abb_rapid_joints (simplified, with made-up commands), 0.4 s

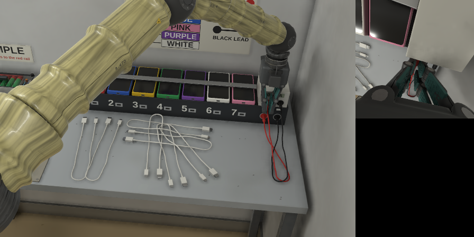R joints 108 11 -22 54 17 -59 -44, 914 -539 108, -7 -2 -100, 29 -96 0, 9. Torso joints 724. Base. Camera -232 -667 974, 72 27 -64, 37 -93 3
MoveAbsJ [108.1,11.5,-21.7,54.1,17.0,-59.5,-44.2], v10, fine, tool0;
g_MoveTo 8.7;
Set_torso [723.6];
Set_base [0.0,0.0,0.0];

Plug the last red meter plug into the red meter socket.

MoveAbsJ [108.3,11.5,-21.5,54.4,17.2,-58.6,-44.2], v20, fine, tool0;
g_MoveTo 0.0;
